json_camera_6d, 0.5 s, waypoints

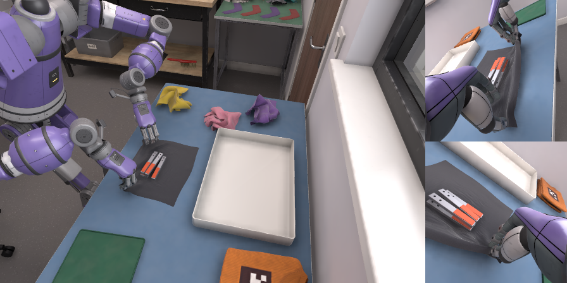R -286 128 890, -17 68 71, 96 29 -5, 0, tips 14 46 122, 22 55 126, 3 54 126, -13 47 122. L -257 -17 1045, -3 72 69, -49 -61 62, 37, tips 15 -21 124, 21 -73 125, 4 -73 125, -13 -74 122. Base. Camera 762, 3 -72 -69
{"right": {"position": [-0.286, 0.128, 0.890], "rotation": [0.238, -0.669, 0.704, 0.956, 0.288, -0.049], "gripper": 0.000, "thumb": [0.014, 0.046, 0.122], "index": [0.022, 0.055, 0.126], "middle": [0.003, 0.054, 0.126], "ring": [-0.013, 0.047, 0.122]}, "left": {"position": [-0.257, -0.017, 1.045], "rotation": [-0.869, 0.326, -0.373, -0.495, -0.610, 0.619], "gripper": 0.037, "thumb": [0.015, -0.021, 0.124], "index": [0.021, -0.073, 0.125], "middle": [0.004, -0.073, 0.125], "ring": [-0.013, -0.074, 0.122]}, "base": [0.000, 0.000, 0.000]}

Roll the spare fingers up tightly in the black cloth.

{"right": {"position": [-0.286, 0.128, 0.890], "rotation": [0.238, -0.669, 0.704, 0.957, 0.287, -0.051], "gripper": 0.000, "thumb": [0.016, 0.055, 0.119], "index": [0.020, 0.043, 0.122], "middle": [0.004, 0.048, 0.123], "ring": [-0.013, 0.047, 0.122]}, "left": {"position": [-0.263, -0.015, 1.048], "rotation": [-0.953, 0.187, -0.238, -0.302, -0.648, 0.700], "gripper": 0.048, "thumb": [0.015, -0.015, 0.124], "index": [0.021, -0.078, 0.125], "middle": [0.004, -0.078, 0.125], "ring": [-0.013, -0.079, 0.122]}, "base": [0.000, 0.000, 0.000]}
